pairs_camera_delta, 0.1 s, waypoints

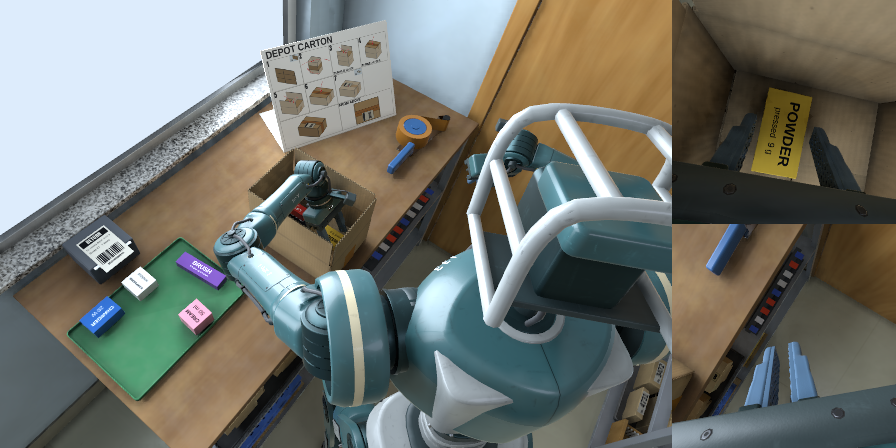R 344 -112 1108, -12 19 97, 99 -8 13, 12. L -2 32 1194, 28 73 62, -57 65 -50, 56. Base. Camera 1038, 9 -56 -82

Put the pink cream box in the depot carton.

R: position x=+0 y=+0 z=+0 | L: position x=+4 y=-32 z=-45 rotation rx=+0.1 ry=+0.0 rz=+0.4 grip=+1 | base forward=+0 left=+0 turn_left=+0.0
